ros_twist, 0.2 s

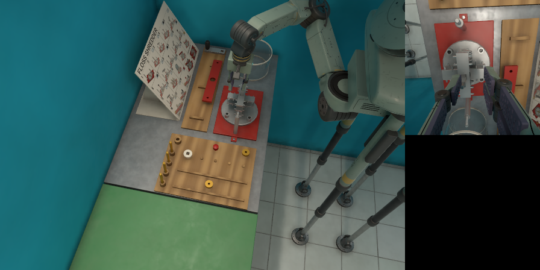R 588 -41 1002, 0 0 -100, 100 -5 0, 34. Base. Camera 534 832 2009, 11 -52 -84, -98 -21 0

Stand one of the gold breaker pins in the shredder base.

twist: {linear: {x: 0.144, y: 0.168, z: -0.049}, angular: {x: 0.00, y: 0.01, z: -0.44}}
gripper: {position: 0.031}
cmd_vel: {linear: {x: 0.000, y: 0.000}, angular: {z: 0.00}}
